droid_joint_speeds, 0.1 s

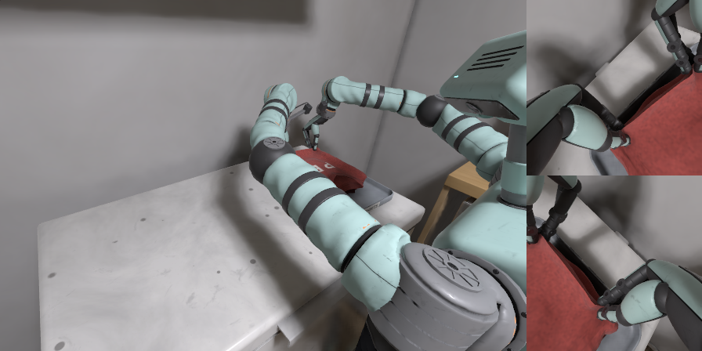R joints 110 56 -77 72 127 -91 66, 651 -155 71, -40 15 -90, 92 11 -38, 0, tips 12 31 106, 22 39 105, 3 42 106. L joints 112 26 -68 50 118 -96 74, 657 -35 70, -40 -16 -90, -91 17 37, 0, tips 11 -30 106, 14 -43 105, 4 -42 106. Torso joints 118. Base. Camera 104 496 447, 67 -54 -51, -60 -80 5

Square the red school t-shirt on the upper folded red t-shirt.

[-0.02, -0.03, 0.02, -0.11, 0.07, -0.03, -0.06, 1.00, 0.000, 0.000, 0.000, 0.000, 0.000, 0.000, 0.000, 0.000, 0.000, 0.02, -0.08, 0.02, -0.19, 0.06, -0.06, -0.08, 1.00, 0.000, 0.000, 0.000, 0.000, 0.000, 0.000, 0.000, 0.000, 0.000, 0.000, 0.000, 0.000, 0.00]
